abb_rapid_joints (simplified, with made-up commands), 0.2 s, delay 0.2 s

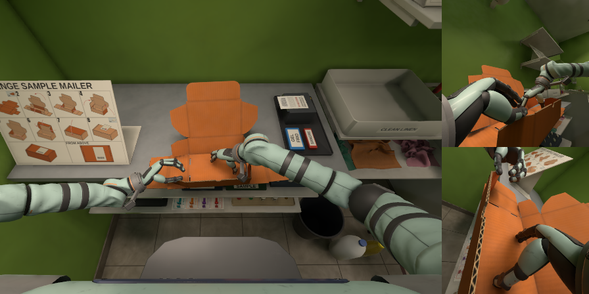R joints 35 26 -56 88 58 -56 14, 423 -11 894, 2 2 -100, 54 84 3, 81, tips 14 -6 103, 18 89 104, 5 87 106. L joints 36 56 -90 89 32 57 34, 358 129 959, 1 -91 -41, -77 25 -59, 13, tips 16 -28 104, 18 -53 105, 4 -54 105. Torso joints 405. Base. Head 0 54. Camera 65 -1 1527, 57 0 -82, 0 -100 0
T_ROB_R: MoveAbsJ [34.8,25.5,-55.8,87.8,57.8,-55.9,13.6], v10, fine, tool0;
T_ROB_R: g_MoveTo 80.6;
T_ROB_R: Set_thumb [13.5,-6.0,102.9];
T_ROB_R: Set_index [17.6,89.2,104.0];
T_ROB_R: Set_middle [5.1,87.4,105.6];
T_ROB_L: MoveAbsJ [36.3,56.4,-90.2,88.8,32.3,56.9,34.1], v10, fine, tool0;
T_ROB_L: g_MoveTo 12.7;
T_ROB_L: Set_thumb [16.5,-28.3,103.8];
T_ROB_L: Set_index [17.8,-53.3,104.9];
T_ROB_L: Set_middle [3.6,-54.0,104.8];
Set_torso [404.7];
Set_base [0.0,0.0,0.0];
Set_head [0.0,54.5];

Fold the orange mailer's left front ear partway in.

T_ROB_R: MoveAbsJ [35.0,24.6,-56.6,85.3,58.4,-55.9,13.0], v50, fine, tool0;
T_ROB_R: g_MoveTo 80.3;
T_ROB_R: Set_thumb [17.7,-5.1,103.1];
T_ROB_R: Set_index [17.5,89.6,104.7];
T_ROB_R: Set_middle [3.9,90.7,106.5];
T_ROB_L: MoveAbsJ [37.5,58.8,-90.5,87.1,36.7,59.4,44.7], v150, fine, tool0;
T_ROB_L: g_MoveTo 79.0;
T_ROB_L: Set_thumb [10.2,11.2,102.2];
T_ROB_L: Set_index [17.8,-81.5,105.3];
T_ROB_L: Set_middle [3.6,-81.4,105.1];
Set_base [-0.1,-0.1,0.0];
